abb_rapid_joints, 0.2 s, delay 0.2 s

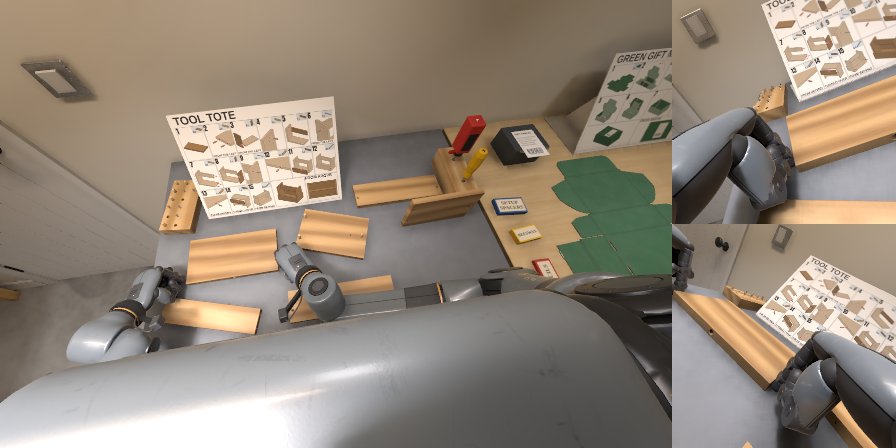R joints 16 28 -85 96 -46 -50 101, 364 99 15, 26 27 -93, 88 33 35, 0, tips 23 44 81, 23 47 124, 6 44 75, -13 40 67. L joints -41 44 -9 111 23 -9 33, 360 376 15, 26 -26 -93, -96 -15 -22, 0, tips 24 -44 81, 24 -48 124, 6 -44 75, -13 -40 67. Torso joints 844. Base. Head -9 62. Camera 113 -10 699, 46 -7 -89, -16 -99 0
T_ROB_R: MoveAbsJ [15.9,27.7,-85.3,95.7,-46.2,-49.7,100.8], vmax, fine, tool0;
T_ROB_R: g_MoveTo 0.0;
T_ROB_R: Set_thumb [23.4,43.7,80.5];
T_ROB_R: Set_index [23.5,46.8,123.7];
T_ROB_R: Set_middle [5.6,43.7,74.7];
T_ROB_R: Set_ring [-13.1,40.2,66.6];
T_ROB_L: MoveAbsJ [-41.3,43.9,-9.2,111.5,23.0,-8.8,32.8], vmax, fine, tool0;
T_ROB_L: g_MoveTo 0.0;
T_ROB_L: Set_thumb [23.7,-43.8,80.5];
T_ROB_L: Set_index [23.5,-47.6,124.0];
T_ROB_L: Set_middle [5.6,-43.7,75.2];
T_ROB_L: Set_ring [-13.1,-40.2,66.6];
Set_torso [843.6];
Set_base [0.0,0.0,0.0];
Set_head [-9.1,62.4];

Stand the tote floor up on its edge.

T_ROB_R: MoveAbsJ [15.9,26.9,-85.3,95.4,-46.0,-49.9,100.4], vmax, fine, tool0;
T_ROB_R: Set_thumb [24.3,43.6,80.0];
T_ROB_R: Set_index [23.8,47.3,124.0];
T_ROB_R: Set_middle [5.6,43.7,74.6];
T_ROB_R: Set_ring [-12.9,40.2,66.5];
T_ROB_L: MoveAbsJ [-41.4,43.0,-9.4,111.9,22.3,-9.4,32.6], vmax, fine, tool0;
T_ROB_L: Set_thumb [24.4,-43.2,80.3];
T_ROB_L: Set_index [23.6,-45.9,123.3];
T_ROB_L: Set_middle [5.6,-43.5,75.5];
T_ROB_L: Set_ring [-13.1,-40.2,67.2];
